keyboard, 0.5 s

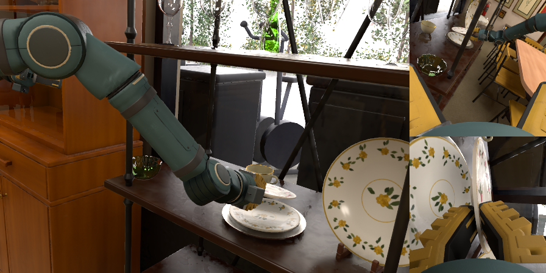R 138 324 741, 60 37 71, 24 -93 28, 1. L -465 145 1053, 89 7 -45, -41 -29 -86, 87. Camera 412, 2 26 96, 100 -7 0

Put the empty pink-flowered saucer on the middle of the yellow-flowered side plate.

R> d2 f2 x1
